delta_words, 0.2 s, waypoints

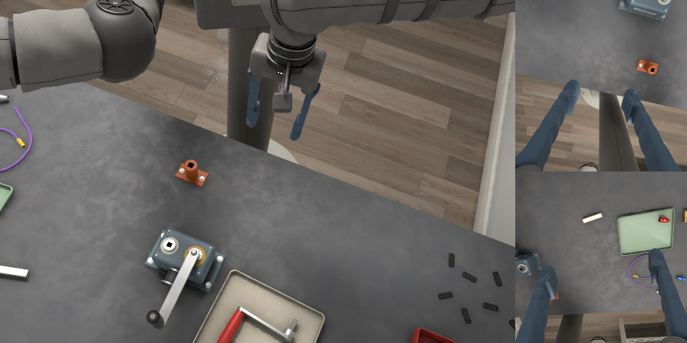R -439 564 271, 0 100 1, -96 0 28, 124. L 75 612 424, -2 100 -5, -95 0 30, 60. Camera 1722, 7 88 47, 100 -7 0

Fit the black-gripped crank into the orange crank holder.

R left 45 up 19 near 7 tipaway 0 L left 39 down 25 near 54 tipnear 3 cw 1 tipleft 1 close 1
